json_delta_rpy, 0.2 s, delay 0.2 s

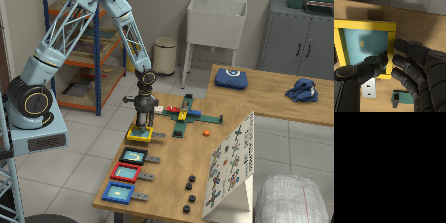R 566 73 59, 1 0 -100, 49 87 0, 6, tips 0 -16 175, 30 14 178, 0 13 178, -30 13 178. Base. Camera -28 -1409 1117, 37 77 -52, 92 -39 7

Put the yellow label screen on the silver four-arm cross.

{"arm": {"position": {"x": 26.3, "y": 2.0, "z": 14.2}, "rotation": {"roll": 0.0, "pitch": 0.3, "yaw": 15.1}, "grip": 0.00}}
